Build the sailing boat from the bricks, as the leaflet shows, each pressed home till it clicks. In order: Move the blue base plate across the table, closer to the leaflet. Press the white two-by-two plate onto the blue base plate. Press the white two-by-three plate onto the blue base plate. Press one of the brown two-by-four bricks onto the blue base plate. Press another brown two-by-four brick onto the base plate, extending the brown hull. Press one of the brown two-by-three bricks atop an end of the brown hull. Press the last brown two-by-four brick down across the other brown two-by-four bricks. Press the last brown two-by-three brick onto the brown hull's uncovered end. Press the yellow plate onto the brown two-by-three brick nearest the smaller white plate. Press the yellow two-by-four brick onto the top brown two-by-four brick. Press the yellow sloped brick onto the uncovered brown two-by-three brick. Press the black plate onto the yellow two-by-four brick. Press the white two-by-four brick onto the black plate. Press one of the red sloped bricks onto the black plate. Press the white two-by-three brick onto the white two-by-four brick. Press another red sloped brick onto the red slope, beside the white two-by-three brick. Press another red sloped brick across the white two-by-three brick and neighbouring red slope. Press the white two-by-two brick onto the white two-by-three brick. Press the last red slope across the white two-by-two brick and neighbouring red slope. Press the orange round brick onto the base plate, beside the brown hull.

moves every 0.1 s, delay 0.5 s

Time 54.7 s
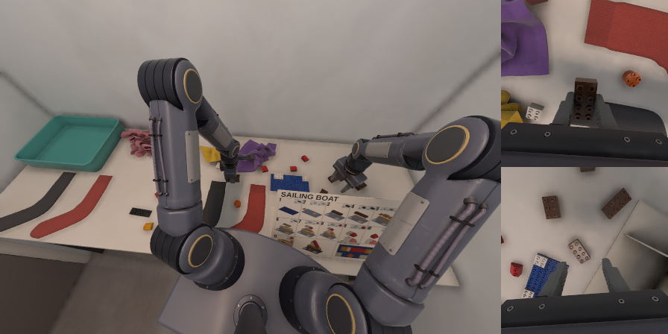C557 R593671336500600500542500409054e581552286 L487684351500600500498500400031e467553328 E520557

L553507499500502499500
L553509499500503499500
L547512499
L539514499501502500500
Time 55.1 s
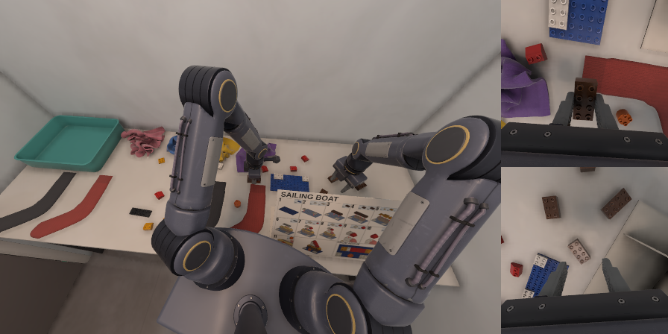C557 R593671336500600500542500409054e581552286 L511686351500600500495500400031e484558328 E520557

L527516499
L514515500
L505508500500500499500
hold
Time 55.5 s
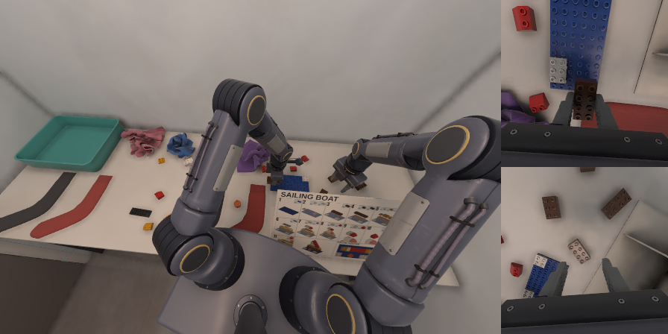C557 R593671336500600500542500409054e581552286 L533691351500600500492500400031e498566328 E520557

hold
hold
L499500499
L499501500
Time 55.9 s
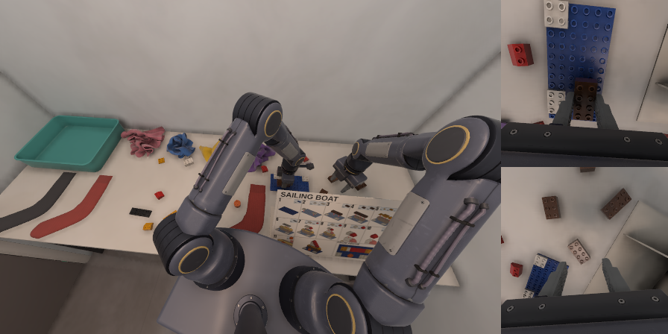C557 R593671335500600500542500409054e581552286 L542697351500600500490500400031e504572328 E520557

L499503500
L499504500500501500500
hold
hold
hold
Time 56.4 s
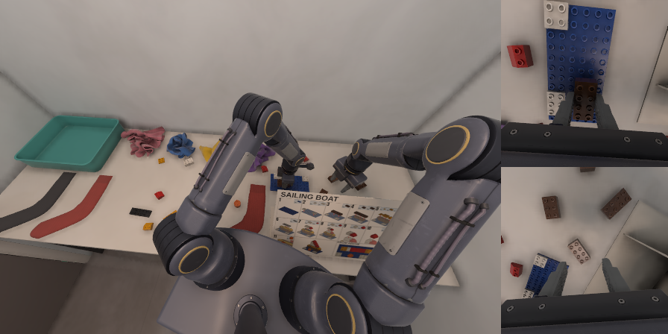C557 R593671335500600500542500409054e581552286 L542697351500600500490500400031e504573328 E520557

hold
hold
L498499499
hold
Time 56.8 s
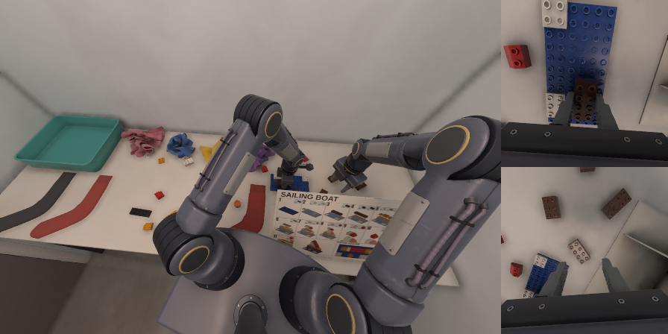C557 R593671335500600500542500409054e581552286 L542698351500600500489500401031e505574329 E520557

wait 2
L500500500
L501501500
L501502499
L500503499
L499503498
L498503498
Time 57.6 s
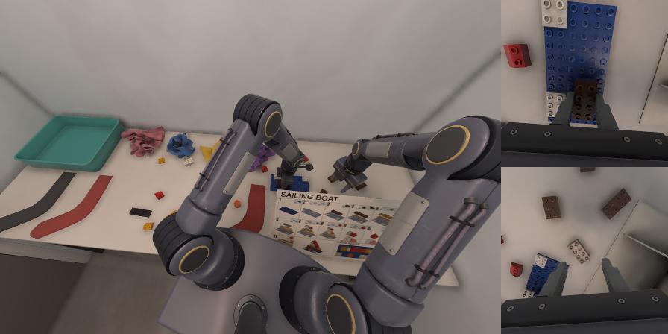C557 R593671335500600500542500409054e581552286 L541698351500600500489500401031e505573329 E520557

L498508498
L498513498
L498513498
L498509498
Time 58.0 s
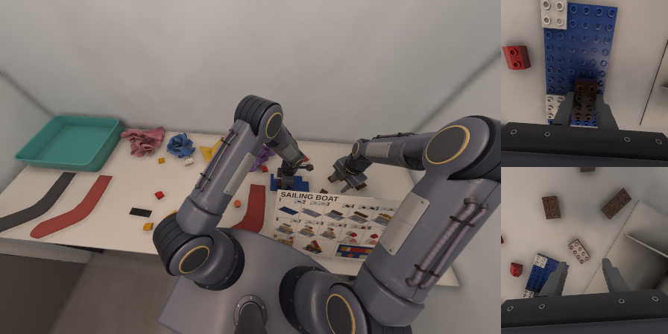C557 R593671336500600500542500409054e581552286 L542699351500600500489500401031e505574329 E520557

L498504498
L498499499
L498498499
hold
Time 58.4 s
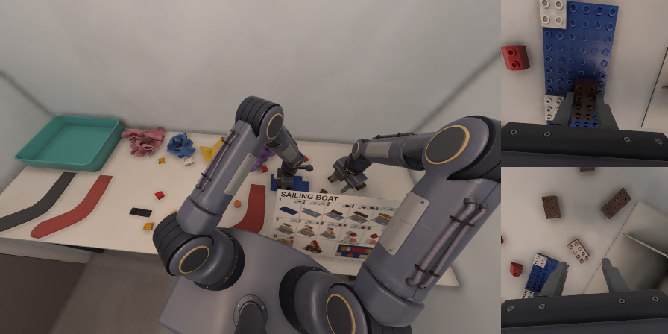C557 R593671336500600500542500409054e581553286 L542700352500600501489501401031e506576330 E520557

hold
L500499499
R499499499500500500492 L500499499500500500513
hold
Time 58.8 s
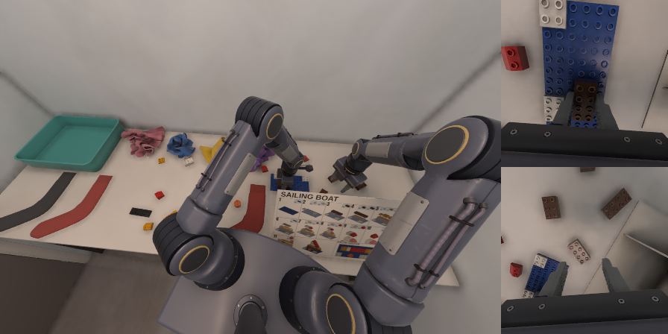C557 R593671336500600500542500409054e581553286 L542700351500600500489500401031e505575329 E520557

hold
hold
hold
hold
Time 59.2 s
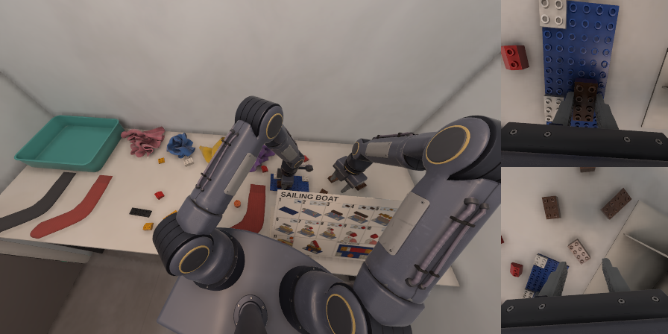C557 R593671335500600500542500409054e581552286 L542700351500600500489500401031e505575329 E520557

R501501499500501500500 L499498499
R508505497500507500500 L499490499
R516510494501515500500 L498481500
R525515491501523500500 L491473501
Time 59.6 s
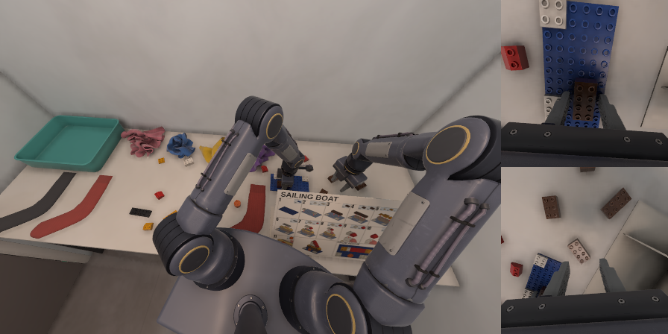C557 R592671335500600500542500409046e581552286 L542700351500600500489500401044e505575329 E520557

R532520489500530500500 L480468502
R537524488500532499500 L468467504500501500500
R539526487500532499500 L459468506
R535526488500529500500 L454471507500501500500
R528524490500525500500 L453474507
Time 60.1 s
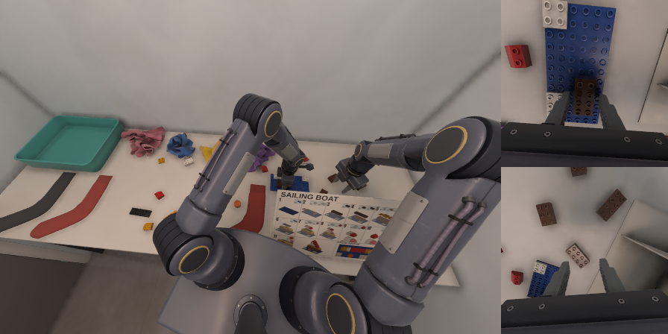C557 R598674334500600500527500404046e583555287 L541694351500600500489500401044e502569328 E520557

R518520494501518500500 L452476506500501501500
R509516497501512500500 L451478506500502501500
R503508498 L455484506e469487493
R501503499500501499500 L459490506e475492494
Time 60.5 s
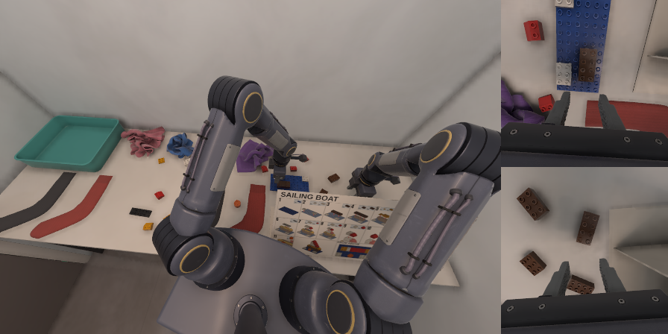C557 R614685329500600499479500402046e590563292 L526680354500600500488500401044e486557326 E520557

L472500503
R499499499 L483507502
R500498499500500500500 L492506501
R500499499 L497502499500501500500
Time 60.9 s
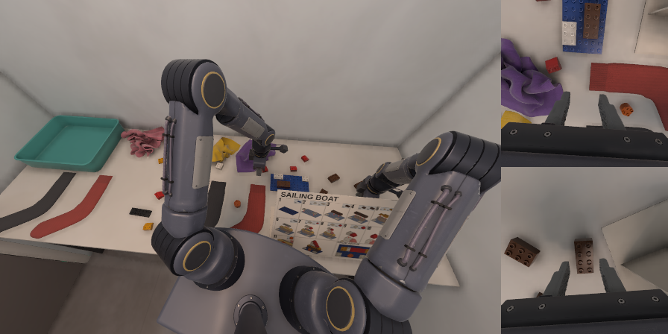C557 R621694327500600500456500410046e594569294 L505670357500600501486500401044e469549323 E520557

hold
L500499499
hold
hold
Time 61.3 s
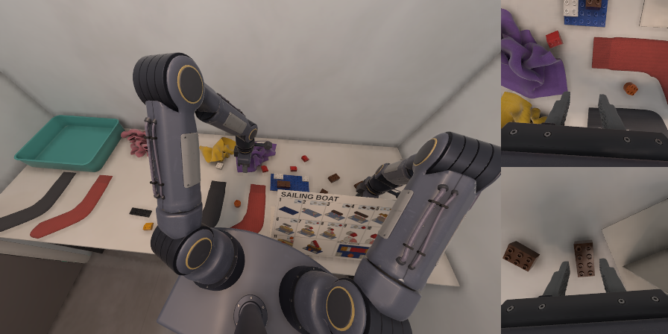C557 R622694326500600500456500410046e594569294 L495671359500600500486500401044e465549323 E520557

R498499500
hold
hold
hold
R499508499
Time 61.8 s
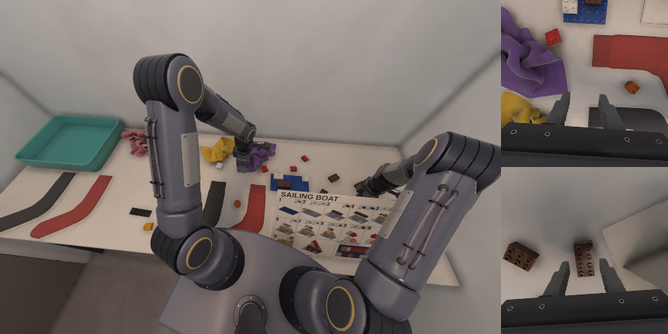C557 R622694326500600500456500410046e594569294 L495671359500600500485500401044e465549323 E520557

R499516499
R500517499
R500513500
R499508499
